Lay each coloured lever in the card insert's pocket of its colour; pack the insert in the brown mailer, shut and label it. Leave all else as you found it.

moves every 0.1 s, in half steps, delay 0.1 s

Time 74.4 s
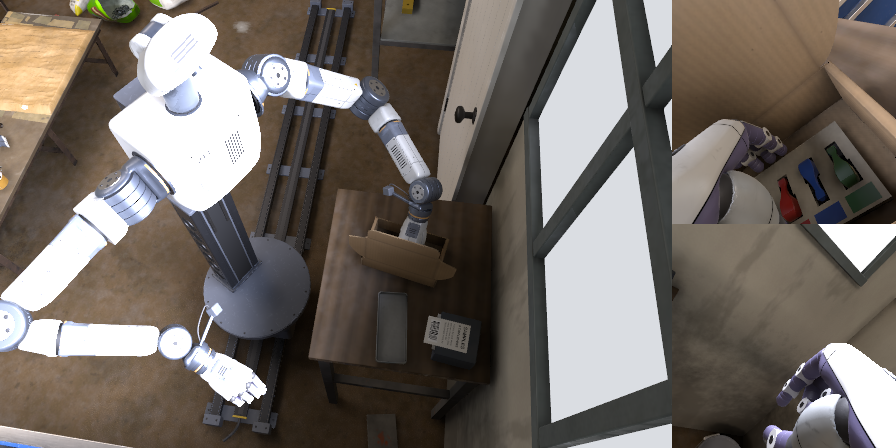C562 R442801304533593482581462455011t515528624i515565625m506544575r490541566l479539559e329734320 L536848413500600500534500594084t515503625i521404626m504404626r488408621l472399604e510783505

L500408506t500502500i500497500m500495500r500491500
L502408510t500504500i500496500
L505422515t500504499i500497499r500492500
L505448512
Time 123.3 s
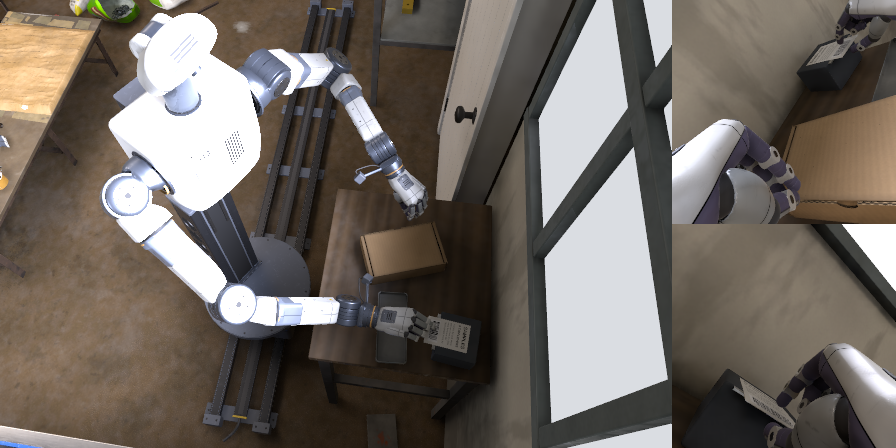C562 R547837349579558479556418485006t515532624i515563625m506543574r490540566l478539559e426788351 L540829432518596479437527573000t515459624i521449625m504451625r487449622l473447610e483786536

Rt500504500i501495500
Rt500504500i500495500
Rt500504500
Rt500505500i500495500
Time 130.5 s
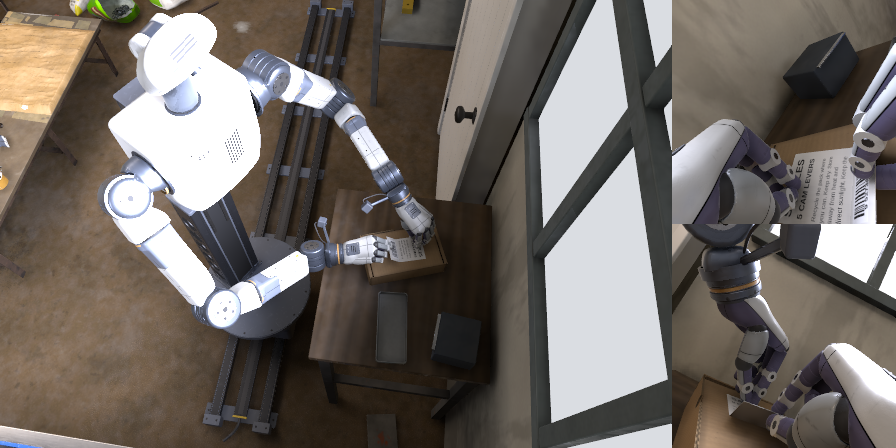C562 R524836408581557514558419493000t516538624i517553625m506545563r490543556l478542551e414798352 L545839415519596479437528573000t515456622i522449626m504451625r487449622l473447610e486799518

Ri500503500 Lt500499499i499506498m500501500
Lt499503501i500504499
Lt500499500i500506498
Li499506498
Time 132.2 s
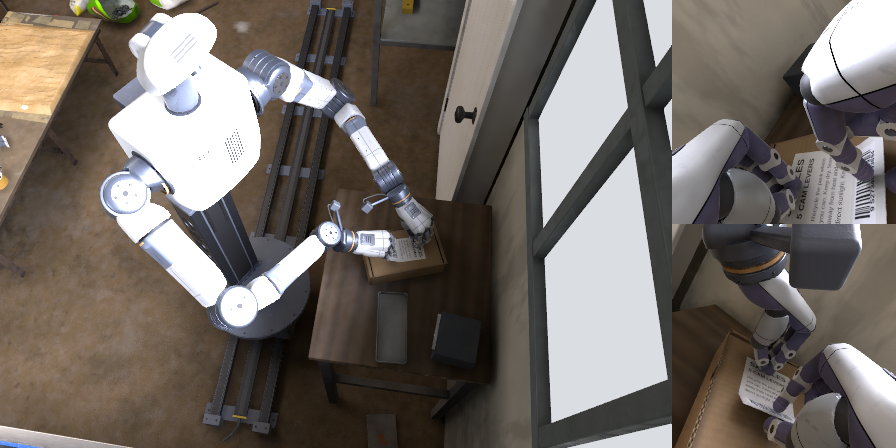C562 R523837408542591506591458500000t517535624i517557625m507544565r490542558l478541553e428780344 L545839415519596479437529572000t515456622i522449626m504451625r487453622l473452610e486799518

R484502497m500500503l500499503 Lt500498500
R487502497t499499500r500500504l500500503 Li499506498
R493502499m500498504r500500502l500500502 Lt501497500
Rm500499504r500500502 Li499507497
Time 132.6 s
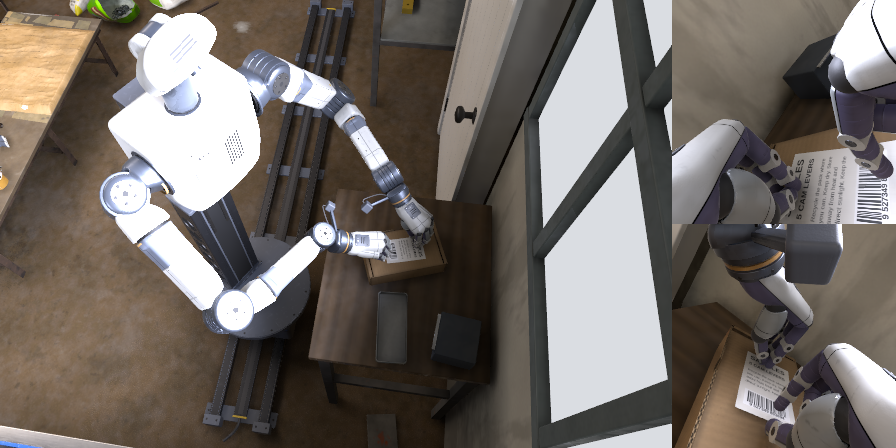C562 R519836408542591506591458499002t515534624i516559626m507544569r490541563l478540557e426781343 L545839415519596479437529572000t515456622i522449626m504451625r487453622l473452610e486799518

R501502498i500501500r500500502l501500501
Rm500500502l501500501 Lt501497499
R501500498m500501502r500499501
R508494499498500496500t500505500i500495500r500499501l500500501
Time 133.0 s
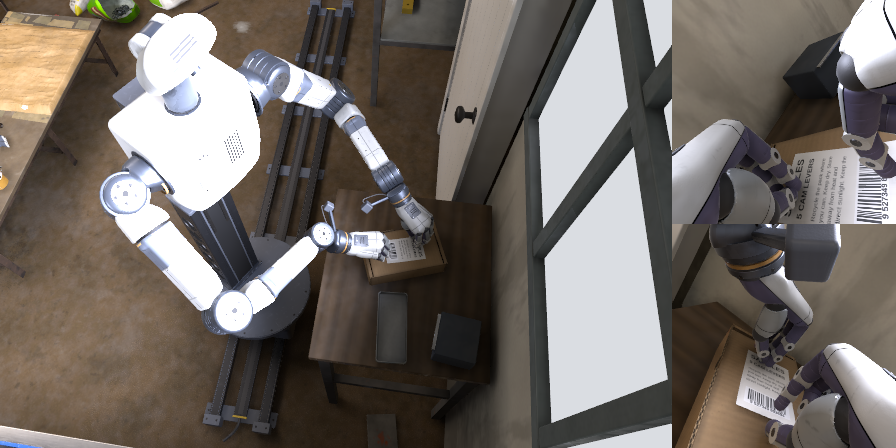C562 R519837407542591506591458499002t515534624i516560625m507543573r490541565l479539559e426781342 L545839415519596479437529572000t515456622i522449626m504451625r487453622l473452610e486799518

R523482499498500490500i500495500 Lt500500501i499505498m500501499
R534480498497502479500i500494500 L499500502
R538488493496502465500t500504500i501495500e484538521 L497484500t501498499i499507498
R532502494496500459500t500504500i501495499e476548527 L483478495t500501500i499502500m500500499r500496500l500496500
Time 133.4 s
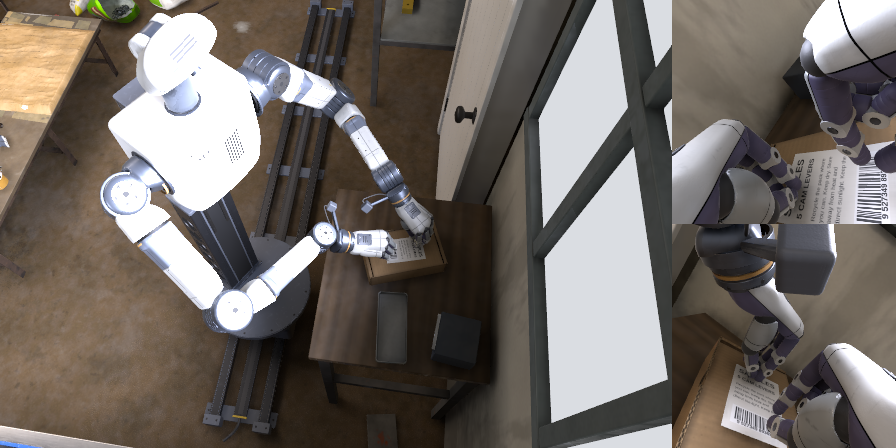C562 R526833407555584504584445500000t515539624i516554626m507544574r490540566l478539559e425785345 L545838415519596479437528573000t514457623i522449626m504451625r487453622l473452610e486799518

R527510494495500463500t500503500i501497499 L461482490
R517518499495500475500t500505498i501493498m500500499r500500499 L453498490
R508524499t500504498m500500497r500500497l501500498 L464512492
R506524500 L481520497
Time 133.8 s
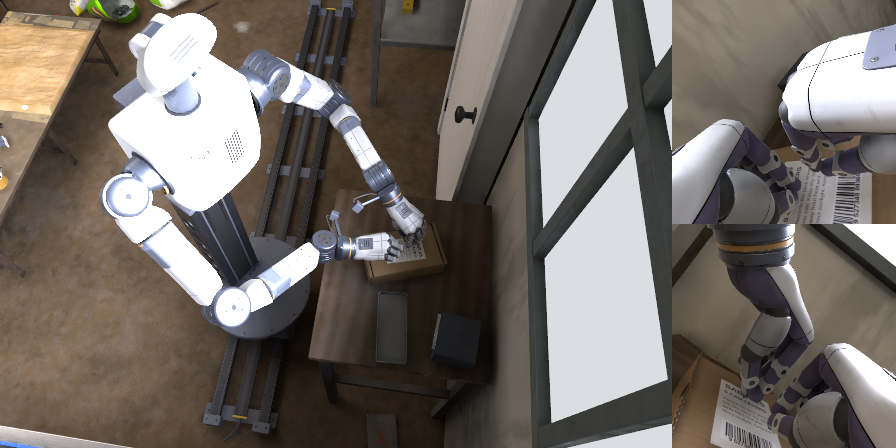C562 R530836406569572502572431502000t515540624i517552626m507544573r490540565l479540559e421792351 L537836413519596479437528573000t514458623i522449626m504450624r487449622l473448610e482802518

R506520500m500500497r500500497l500500497 L494520498
R502514501m500500497r500501498 L498514499m500501500
Rr500501498l500500498 L500510500t501497499i500503499
R498506499t501503499i501496498 L500508500t502490495i499507497m501504499
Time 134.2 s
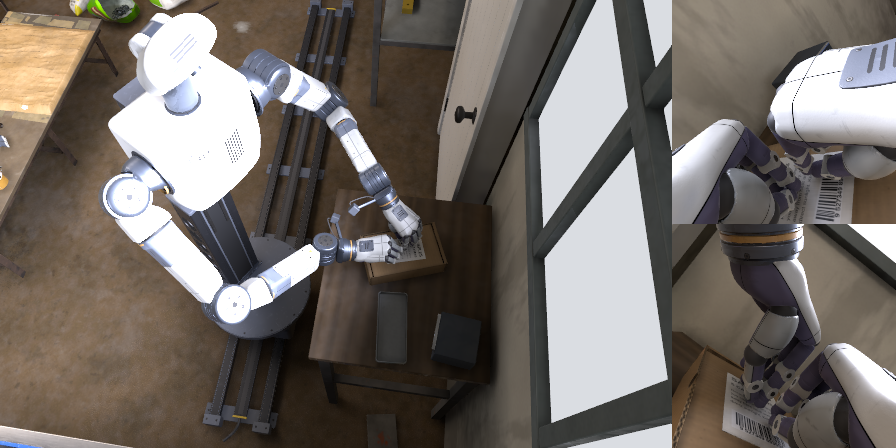C562 R530838406570572501572430502000t514541624i517551626m507544569r490541562l478540556e421793352 L536839413519596479437529572000t514457623i522449626m504450625r487449622l473448610e480803517

Rm500500499r500501499 Lt502487494i499509496m501505498
Rt501502499 Lt502487494i499508496
Ri500497499 L506506500t501495498i500502499m500502499
R495506496i500498499m500500501 L513506501t500502500i500497501m500499500
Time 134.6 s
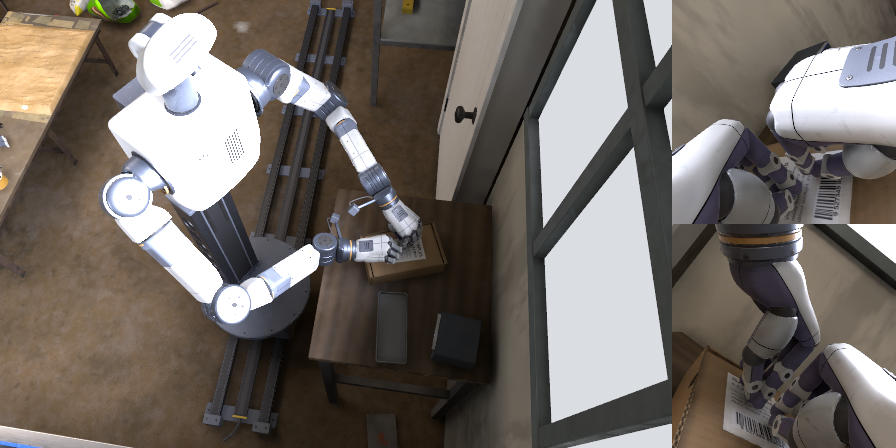C562 R530838406570572502572430502000t515541623i517551625m507544568r490541561l479540555e421794352 L536839413519596479437528573000t514456622i522452625m504451625r487449622l473448610e480803517

R490506496 L523506504t500502500
R486506495i501498499 L532506506t500502500
R483506495t500502499m500500499 L539506507t500495498i500503499m500502499
R480506496i501498499 L540506509t501487494i500507497m500505498
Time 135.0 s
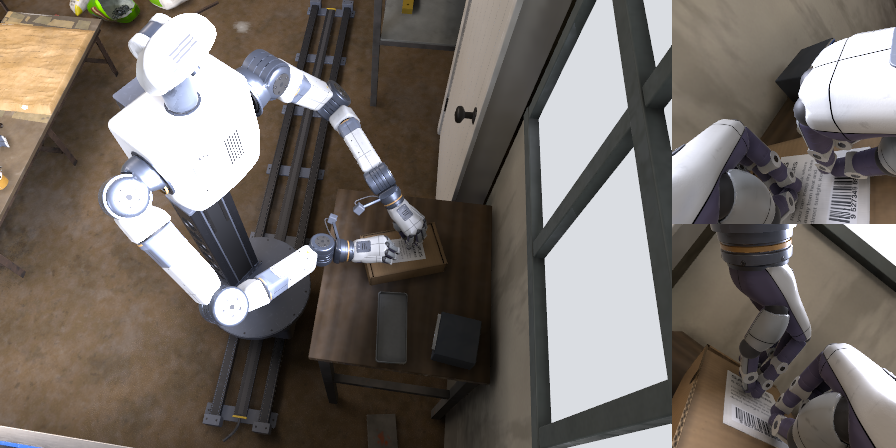C562 R528838405570572502572430502000t515541623i518551625m507544569r490541561l479540555e419794351 L542839414519596479437528573000t514457621i522450626m504450625r487449622l473448610e484801517

R481506494 L539506507t501485493i500508496m500505497
R484506494t500501499i501499499e491498489 L533504508i499507497
R488506495i500499499l500501500e497498492 L524504505t502486494i498505497
Re498498496 Lt503486495
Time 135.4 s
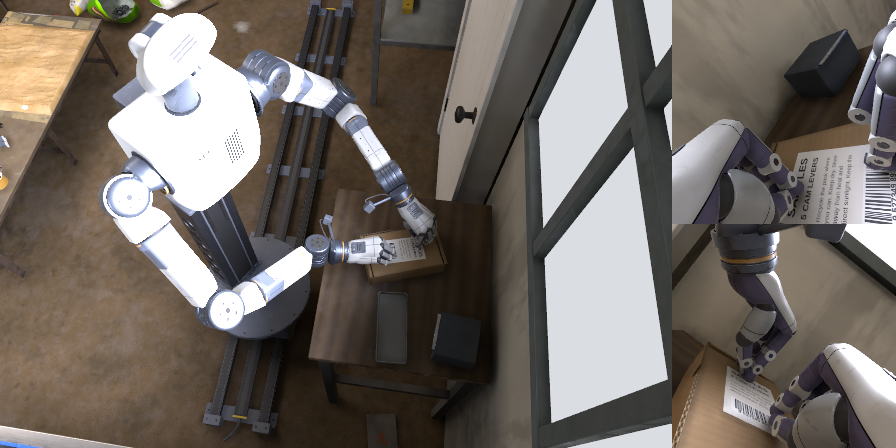C562 R525838405570572502572430501000t515541623i518551625m507544568r490541561l478540555e417794349 L548839415519596479437528573000t513455620i524454624m504451624r487449622l473448610e487799517

R498498499t500500499i500500499 L503496500t503486495i497505497
R498486499 L500484500t503486495
R497474497t500501499 L501472498t503488496i498504497m501504498
R497466497 L503466500t504486495i498506497m501505498
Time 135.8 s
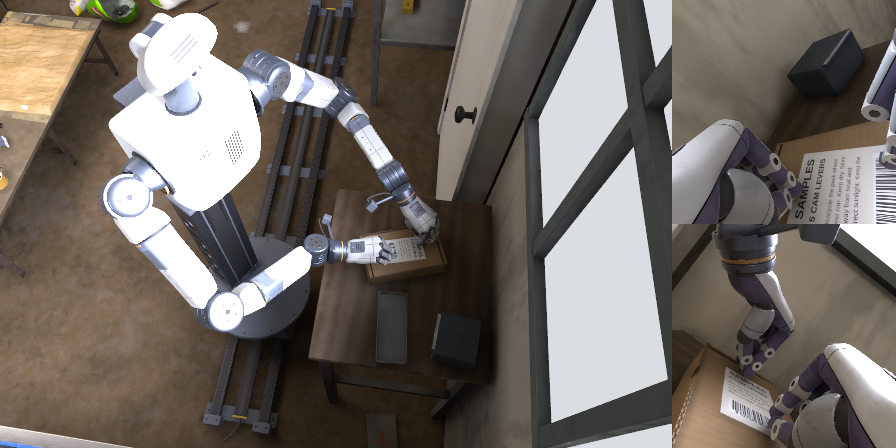C562 R524836405569572502572431502000t515538623i518549625m507544568r490542561l478540555e417793347 L549836415519596479437528573000t512455621i522454624m504450625r487449622l473448610e488798518

R496474499 L503474503t504485494i498507496
R499486502 L502486501t505485494
R500496500 Lt505485494
hold
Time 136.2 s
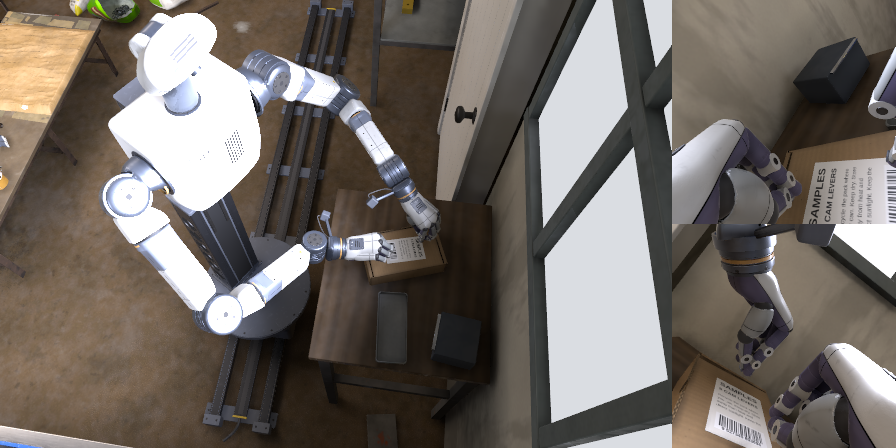C562 R524832404569572501572431502000t515538623i518549625m507544568r490542561l478540555e417792346 L549833415519596479437528573000t512454622i521454624m504449626r487449622l473448610e489796518

Lt504489495i499505497m500505497
Lt503498499i500500499m500503499
Lt502503501i501497501m500501500
R502502501
R505514507e508504509
R507526514e510510519 Lt501501500
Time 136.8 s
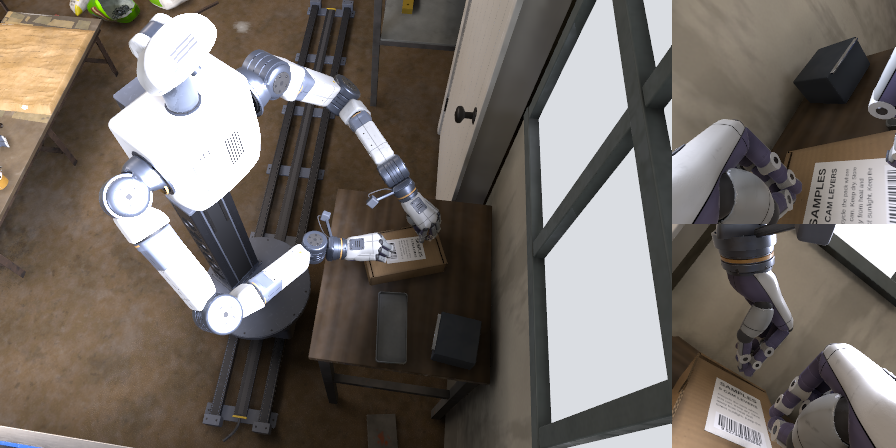C562 R524833405569572501572431502000t515538623i518549625m507544568r490542561l478540555e417792346 L549833415519596479437528573000t512456622i522452625m503449626r487449622l473448610e489796518

R505528512e506512521
R502524510t500504499e503510518 Li501498501
R502518504e501508511 Lt501501500
R500514503e501506508
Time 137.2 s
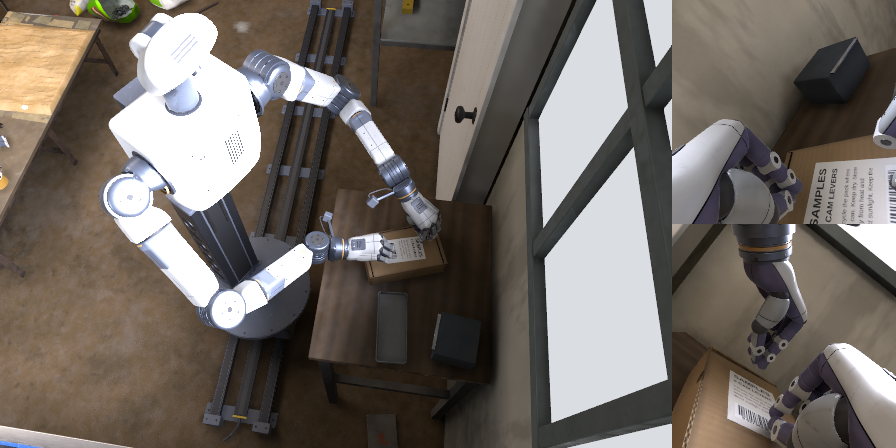C562 R525838407569572501572431502000t514539622i518549625m507544568r490542561l478540555e418794350 L549833415519596479437528573000t513456622i523451625m503449626r487449622l473448610e489796518

R500510500e499504504
Rt501505498i501497498e500502503
Rt501508497i502493496m500500498r500500498l501500498
Rt501507497m500500497r500500497l500501498
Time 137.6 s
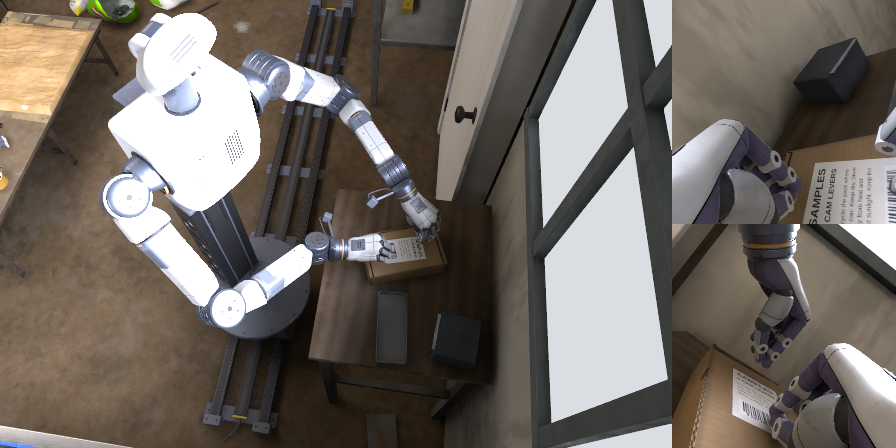C562 R525839407569572502572431502000t514541622i519550625m507544568r490542560l478540555e418794350 L549833415519596479437528573000t513457622i523450626m503449626r487449622l473448610e489796518

Rt501503499i500497498m500500497l500501498
Rt500498500i498501500m500501498r500501498l500501498
R500498500t499483502i497512503m500499508r500499508l501498506 L500496500l500499500
R496480499t499471502i498527502 L500478503t500507501i501494501m500494500r500494501l499494500
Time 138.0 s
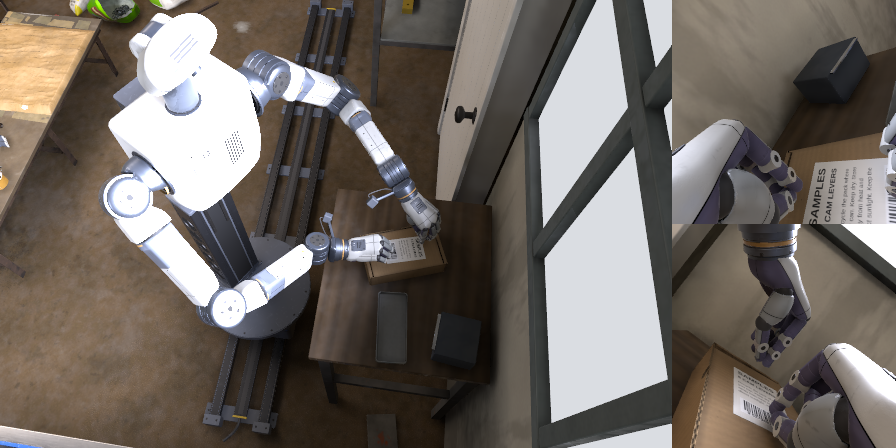C562 R525839407569572502572431502000t515540621i519555626m507544567r490541560l479541554e418794350 L549833415519596479437528573000t513457622i523450626m503449626r487449622l473447610e489796518

R489460498t500470503i497525501r500499506 L499458510t500518502i501483502m499481503r500489500l499488501
R470452495t500474502i498515499m500501503r500500502e486484467 L498448527t500524501i501477501m500480500r500479501l499481500
R453450493t500489501i498504499l500500501e477484459 L495450549t501519501i500479501m501487499r500484500l500482499
R441448494t500502500i499499499e470484458 L493450560t501510500i499491497m501491498l501489499e507440565
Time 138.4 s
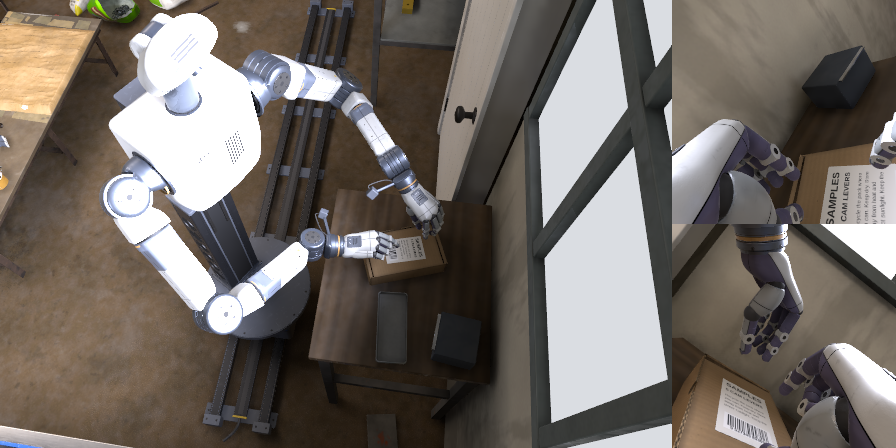C562 R519830406569572501572431501037t514509624i516579627m507543574r490540566l479539559e415792344 L548823421519596479437528573034t513479624i524430628m504430626r487430623l472429610e491791525

R439450494t500507500e469486460 L491452562i498494498r500494499l501494499
R440452493e468486464 L493452560
R443454492t500504500i500499499e468486467 L494454559
R448456492e473486471 L496456553t501499501i499500500
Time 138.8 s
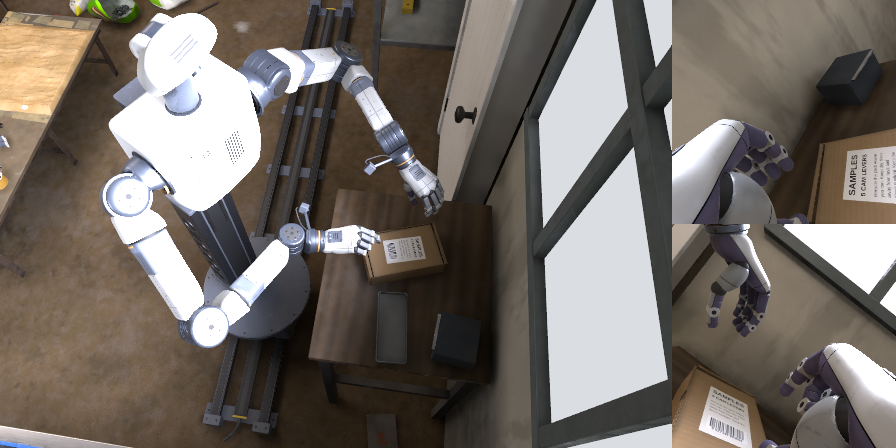C562 R507819405569572501572431502029t514516624i515577626m507544574r490540566l479539560e408789336 L547813434519596479437528572043t514483624i522425626m504425626r487424622l473423609e491776539

R457464494e477488477 L494464543
R476478497e486494488 L496480526
R492492501t501501501i500499500e495498496 L499494510
hold
